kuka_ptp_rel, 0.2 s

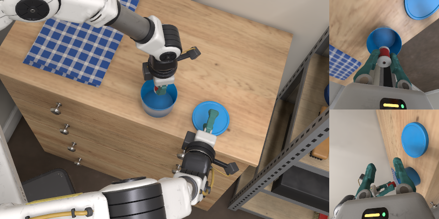R joints 19 75 17 86 -68 -49 102, 604 -85 122, 67 67 -31, -22 -22 -95, 40. L joints -12 60 3 77 -4 42 2, 536 60 118, 0 0 -100, -25 -97 0, 19. Torso joints 819. Camera 275 -356 1078, 23 33 -91, 90 -43 7

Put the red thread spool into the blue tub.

R: PTP_REL {A1 -0.03, A2 0.03, A3 0.00, A4 -0.07, A5 -0.02, A6 0.03, A7 0.05}
L: PTP_REL {A1 -0.14, A2 4.07, A3 -0.13, A4 -2.67, A5 -0.08, A6 -1.38, A7 0.01}
L: GRIP(0.2)
